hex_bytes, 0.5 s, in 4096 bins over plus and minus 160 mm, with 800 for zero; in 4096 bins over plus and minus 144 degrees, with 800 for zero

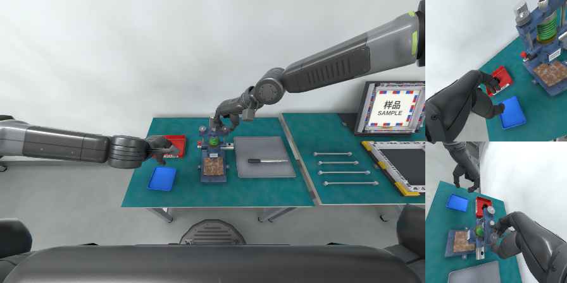R 48 389 360, -1 100 0, -87 0 50, 18, tips 13 30 124, 24 63 125, 5 62 125, -10 42 56, -22 41 51. L -185 473 288, 0 100 0, 1 0 -100, 32, tips 15 -23 124, 24 -70 125, 7 -70 125, -10 -40 66, -21 -39 59. Base. Head 0 52. Camera 1444, 0 79 61, 100 0 0

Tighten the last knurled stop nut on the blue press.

7FE7FF7FE8008068CBF7F80080080080080080080080080080380F7F67FB80C7FD800800800800800800AA7800800800800800800800800800800800800800800800800800800800800
